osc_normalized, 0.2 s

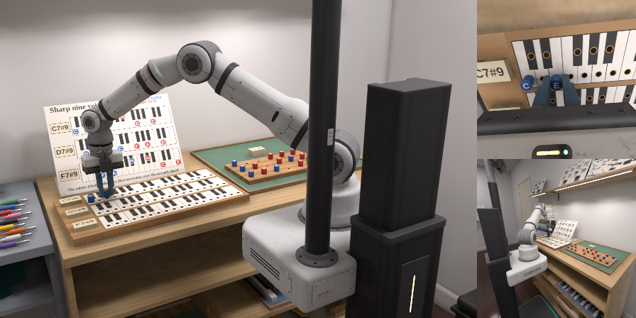R 562 442 45, -1 0 -100, 3 -100 0, 17. Base. Camera -757 701 586, 83 -45 -33, -48 -88 -2

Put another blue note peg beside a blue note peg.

[0.000, 0.001, -0.027, 0.000, 0.000, 0.000, 0.99, 0.000, 0.000, 0.000]
